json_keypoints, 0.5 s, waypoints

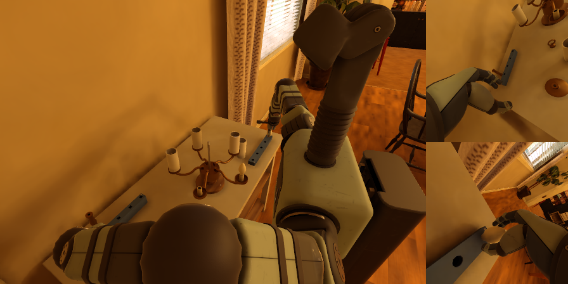R 168 -778 837, 0 0 -100, 0 -100 0, 43, tips 13 12 105, 20 67 105, 5 67 105, -8 33 56. L 524 239 1090, -1 1 -100, -71 71 2, 42, tips 13 -12 104, 20 -66 106, 5 -67 106, -8 -34 55. Base. Camera 177 440 1642, 23 -77 -60, -96 -27 -2
{"right": {"points": [167.5, -778.2, 956.7, 167.7, -747.1, 836.6, 167.5, -809.9, 836.7], "thumb": [13.0, 11.6, 104.6], "index": [20.0, 67.0, 105.4], "middle": [5.2, 67.0, 105.0], "ring": [-8.2, 33.5, 55.5]}, "left": {"points": [525.4, 237.6, 1210.4, 501.9, 260.6, 1090.9, 545.7, 216.9, 1089.9], "thumb": [12.9, -12.0, 104.5], "index": [19.9, -66.2, 105.5], "middle": [5.1, -66.8, 105.7], "ring": [-8.1, -33.7, 55.4]}, "base": [0.0, 0.0, 0.000]}

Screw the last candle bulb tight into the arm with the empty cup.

{"right": {"points": [167.5, -778.0, 956.3, 167.7, -754.6, 836.2, 167.6, -802.0, 836.3], "thumb": [13.0, 20.4, 104.6], "index": [20.0, 58.2, 105.5], "middle": [5.2, 58.2, 105.0], "ring": [-8.2, 33.5, 55.6]}, "left": {"points": [525.4, 237.9, 1210.2, 501.9, 261.0, 1090.7, 545.8, 217.2, 1089.7], "thumb": [12.7, -12.2, 104.5], "index": [19.9, -66.4, 105.5], "middle": [5.2, -66.8, 105.7], "ring": [-8.1, -33.7, 55.5]}, "base": [0.0, -0.1, 0.000]}
